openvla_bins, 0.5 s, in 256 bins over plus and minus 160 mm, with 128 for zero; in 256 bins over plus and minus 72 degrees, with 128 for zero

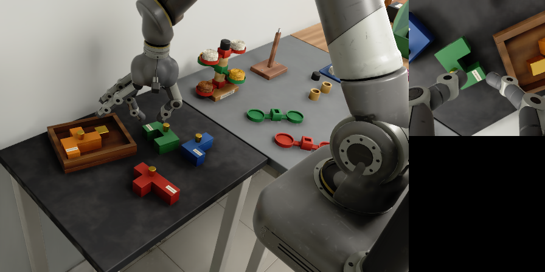R -137 -56 1035, -15 78 61, -99 -8 -14, 27, tips 0 -26 175, 30 123 158, 0 24 178, -30 123 158. Camera 706, 13 -78 -61

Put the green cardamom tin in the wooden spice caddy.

155 126 141 127 133 131 46 128 128 128 128 128 128 128 128 128 128 128 128
